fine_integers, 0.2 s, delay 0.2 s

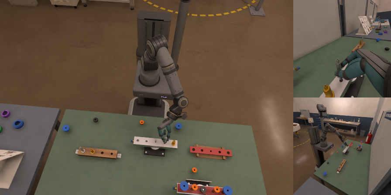R 522 130 137, 74 21 -64, 27 -96 0, 1, tips 12 29 105, 13 48 106, 6 37 56. Base. Camera 900 58 1109, -54 -5 -84, -11 99 1
52162,12973,13723,-27222,-3778,-12733,91,1242,2891,10481,1322,4814,10614,571,3670,5586,0,0,0

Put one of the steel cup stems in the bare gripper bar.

52175,12910,13137,-27190,-3676,-12506,0,1374,3712,10274,1478,3981,10381,571,3770,5486,9,14,-5
